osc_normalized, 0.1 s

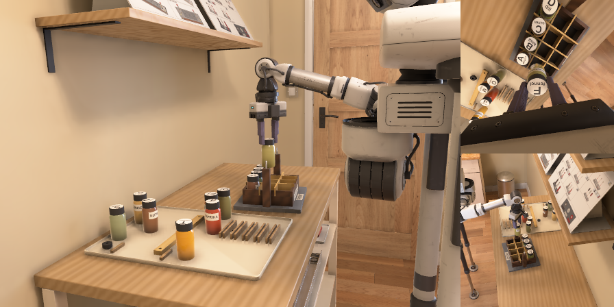R 560 -375 224, 0 1 -100, -67 -74 -1, 38. Base. Camera 249 817 422, 34 -92 -19, -94 -34 -4

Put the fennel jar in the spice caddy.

[0.000, 0.000, -0.029, 0.000, 0.000, 0.000, 0.49, 0.000, 0.000, 0.000]
